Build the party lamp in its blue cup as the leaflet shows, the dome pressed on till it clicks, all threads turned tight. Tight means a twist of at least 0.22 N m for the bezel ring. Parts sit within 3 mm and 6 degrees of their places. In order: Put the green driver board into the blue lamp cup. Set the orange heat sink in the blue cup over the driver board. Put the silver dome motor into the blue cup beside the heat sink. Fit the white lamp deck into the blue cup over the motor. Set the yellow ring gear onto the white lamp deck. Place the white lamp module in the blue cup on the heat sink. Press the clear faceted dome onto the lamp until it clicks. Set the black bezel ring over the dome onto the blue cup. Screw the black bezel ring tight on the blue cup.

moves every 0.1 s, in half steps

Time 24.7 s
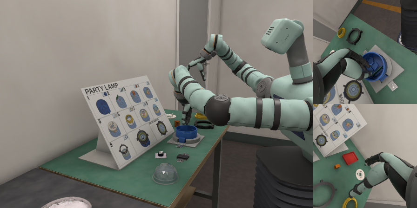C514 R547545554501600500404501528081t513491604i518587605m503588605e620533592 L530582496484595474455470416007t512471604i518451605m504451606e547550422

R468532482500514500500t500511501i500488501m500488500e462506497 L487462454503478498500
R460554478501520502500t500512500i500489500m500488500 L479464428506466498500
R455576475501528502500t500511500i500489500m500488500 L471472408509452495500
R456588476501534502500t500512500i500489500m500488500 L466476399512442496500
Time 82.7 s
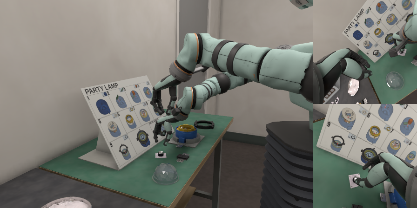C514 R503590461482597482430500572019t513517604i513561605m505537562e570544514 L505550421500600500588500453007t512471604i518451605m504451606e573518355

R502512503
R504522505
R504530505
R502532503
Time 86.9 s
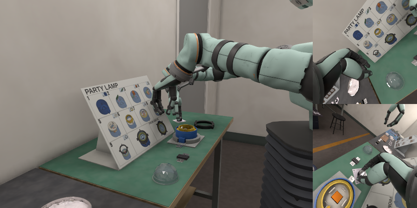C514 R523575489524597493473500404008t513525604i513554605m505538553e578536555 L505550422500600500588500453007t512471604i518451605m504451606e573518355

R532496541500434497500
R535500541500436497500
R531510536500444500500
R528520532500452500500
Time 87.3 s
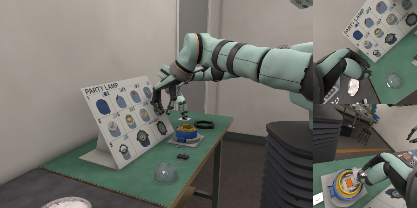C514 R530577497525597504517499402008t513525604i513554605m505538553e576536553 L505550421500600500588500453007t512471604i518451605m504451606e573518355

R518528519502468499500
R508528507502486499500
R504516502502494499500
hold
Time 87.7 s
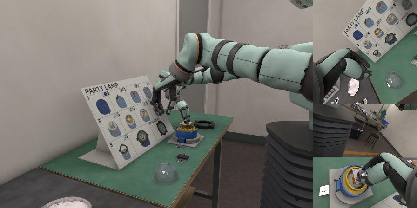C514 R531582499525596507528500404008t513525604i513554605m505538553e576538551 L505550421500600500588500453007t512471604i518451605m504451606e573518355

R503498500
hold
R503498500
R503506500500502500500
R504514502499504498500
R504516502
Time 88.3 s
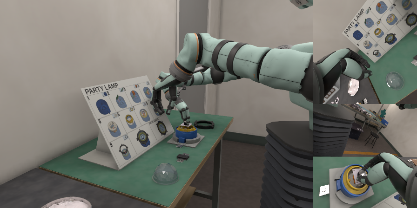C514 R531584499526596506527499404008t513525604i513554605m505538553e576539550 L505550421500600500588500453007t512471604i518451605m504451606e573518355

R503512500
R503506500
hold
hold
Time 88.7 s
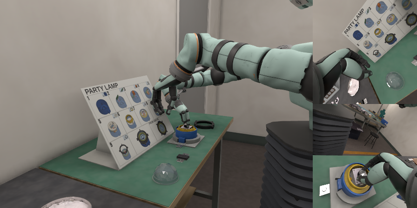C514 R531586499526596506527499404008t513525604i513554605m505538553e576541550 L505550421500600500588500453007t512471604i518451605m504451606e573518355

hold
R501498502
R501500502
R503504500
R503504500
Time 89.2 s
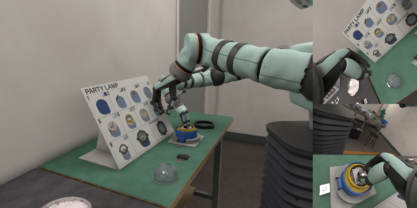C514 R531587499526596506527499404008t513525604i513554605m505538553e576541550 L505550421500600500588500453007t512471604i518451605m504451606e573518355

R503504500
R503506500
R503506500
R503506500
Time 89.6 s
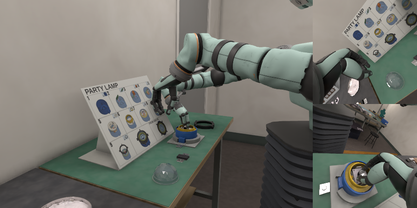C514 R531589499526596506527499404008t513525604i513554605m505538553e576542549 L505550421500600500588500453007t512471604i518451605m504451606e573518355

R503506500
R503506500
R503504500
R503502500
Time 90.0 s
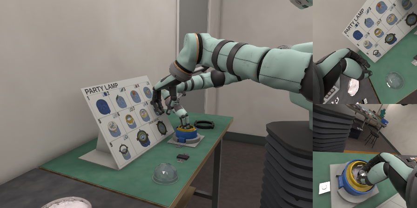C514 R531591499526596506527499404008t513526604i513554605m505538553e577543549 L505550421500600500588500453007t512471604i518451605m504451606e573518355

hold
hold
R503498500t501507498i500493498
Rt501500500i500499500
Rt500499500i500501500
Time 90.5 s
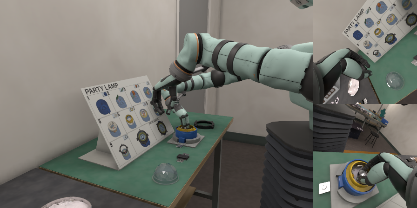C514 R531591499526596506527499404009t513525604i513554605m505538553e577543549 L505550421500600500588500453007t512471604i518451605m504451606e573518355

Rt500498500i501502500
Rt500498500i501502500
Rt500497500i500503500
R503494500t500496500
R503490500
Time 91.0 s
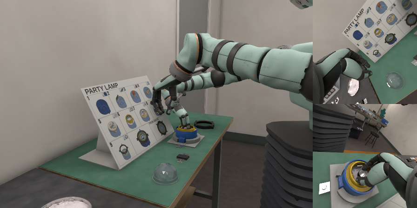C514 R531590499526596506527499404014t513521604i513558605m505538553e576543549 L505550421500600500588500453007t512471604i518451605m504451606e573518355

R503482500m500499503
R503474500m500499506
R503468500m500499506
R503468500m500500505
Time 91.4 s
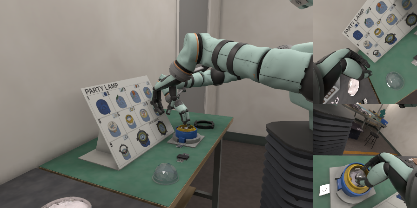C514 R531585499526596506527499404015t513520604i513559605m505536559e576541550 L505550421500600500588500453007t512471604i518451605m504451606e573518355

R503476500m500500504
R503484500m500500502
R503490500m500500502
hold
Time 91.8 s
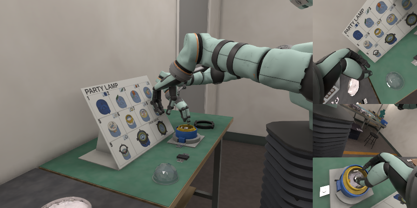C514 R531582499526596506527499404015t513520604i513559605m506536562e576539551 L505550421500600500588500453007t512471604i518451605m504451606e573518355

hold
R507482505500504503500 L503512500t500503500i500497500m500497500
R510466513500506503500 L503532500t500509500i500491500m500491500
R523462533498514504500 L504554502t500514500i500486500m500486500
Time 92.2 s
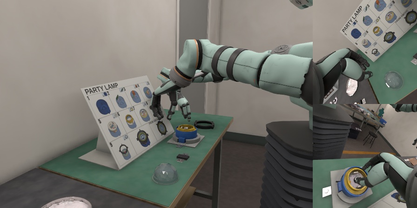C514 R533578501525597505523499403015t513520604i513559605m506536563e577537554 L505555421500600500588500453017t512475604i518446605m504446605e573519355

R538464554498522507500 L504574502t500517500i500483500m500483500
R551472574499530511500 L502590503t500518500i500482500m500482500
R559482588498538514500 L504598502t500519500i500482500m500482500
R564490594500544516500 L504592502t500519500i500482500m500482500
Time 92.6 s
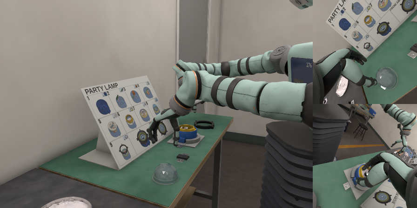C514 R543573518515599499498500400015t513520604i513559605m506536563e594536575 L505576422501600500588499453062t512497605i518423606m503423606e574530355

R566496593501546514500 L503578500t500517498i500487499m500484499
R565502592501544514500 L503556500t501510498i500491498
R562510588503542513500 L503536498
R554516575505534509500 L503518498
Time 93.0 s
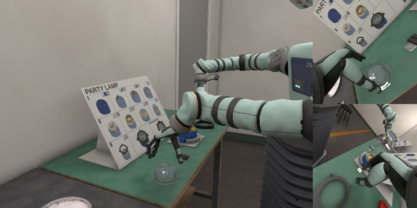C514 R557575538503600498465500406015t513520604i513559605m506536563e623527592 L505588422500600500588499453081t513510603i518414605m503411605e575537356

R543522558503524508500 Lt500501500
R529524540502514506500
R518520526502508503500
R509510511
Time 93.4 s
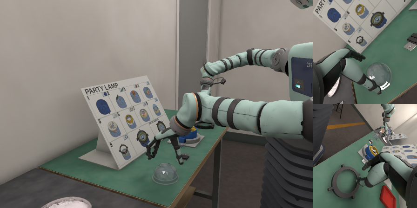C514 R562580546499600500456500410015t513520604i513559605m506536563e636519594 L505588422500600500588500453081t513511603i518414605m503410605e576538356

hold
R504496499
hold
hold
hold
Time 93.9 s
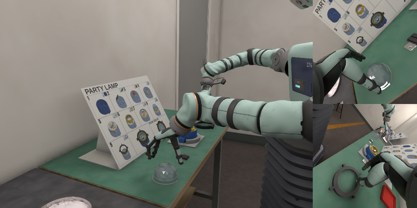C514 R562580546499600500456500410015t513520604i513559605m506536563e636519594 L505588422500600500588500453081t513511603i518414605m503410605e575538356

hold
R502496496
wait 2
R503498500
hold
L500502497
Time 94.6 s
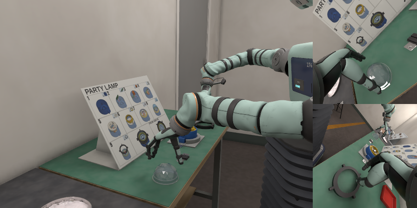C514 R562580546500600500456500410015t513520604i513559605m506536563e636519594 L505588422500600500588500453081t513511603i518414605m503410605e575538356

L500512497
L503524498
L503534498
L502534499
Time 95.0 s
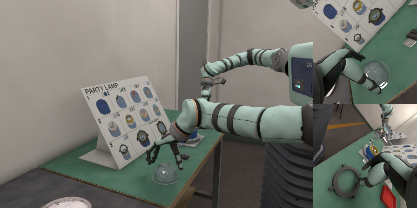C514 R562580546500600500456500410015t513520604i513559605m506536563e636519594 L505593422500600500588500453081t513511603i518414605m503410605e576541357

L502528499
L503520500
L503512500
L502504499
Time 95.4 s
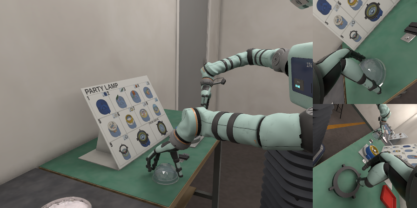C514 R562580546500600500456500410015t513520604i513559605m506536563e636519594 L505599422500600500588500453081t513511603i518414605m503410605e576544358

hold
L502498499
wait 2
Lt500495501i500503500m500506500
L502498499i500503500
